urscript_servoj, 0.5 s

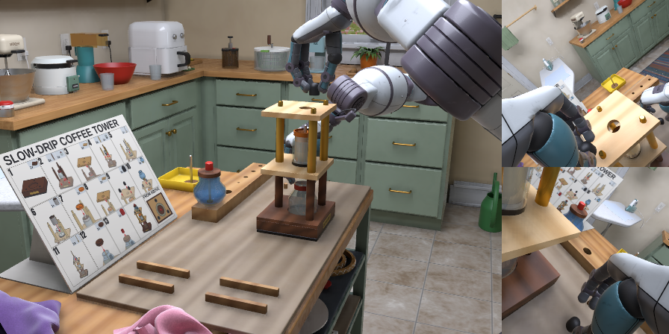R joints 129 40 -87 116 64 -70 55, 727 -2 81, -1 0 -100, 90 43 0, 37, tips 22 29 153, 34 86 155, 9 87 154. L joints 3 120 71 121 98 -81 56, 610 220 374, 1 0 -100, -100 6 -1, 14, tips 22 -39 153, 34 -74 154, 9 -73 154. Torso joints 274. Base. Camera 159 1355 559, 45 -84 -30, -88 -47 0
servoj([2.2441, 0.6960, -1.5229, 2.0166, 1.1198, -1.2187, 0.9534]) # right
rq_move(175) # right
set_thumb([0.022, 0.029, 0.153]) # right
set_index([0.034, 0.086, 0.155]) # right
set_middle([0.009, 0.087, 0.154]) # right
servoj([0.0493, 2.1007, 1.2350, 2.1092, 1.7087, -1.4128, 0.9835]) # left
rq_move(225) # left
set_thumb([0.022, -0.039, 0.153]) # left
set_index([0.034, -0.074, 0.154]) # left
set_middle([0.009, -0.073, 0.154]) # left
set_torso([0.274])
set_base([0.000, 0.000, 0.0000])

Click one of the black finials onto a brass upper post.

servoj([2.2445, 0.6956, -1.5226, 2.0166, 1.1201, -1.2196, 0.9541]) # right
set_middle([0.009, 0.086, 0.154]) # right
servoj([0.0488, 2.1000, 1.2351, 2.1091, 1.7091, -1.4116, 0.9826]) # left
rq_move(255) # left
set_thumb([0.021, -0.046, 0.152]) # left
set_index([0.033, -0.071, 0.153]) # left
set_middle([0.009, -0.067, 0.152]) # left
set_base([0.000, 0.000, 0.0002])
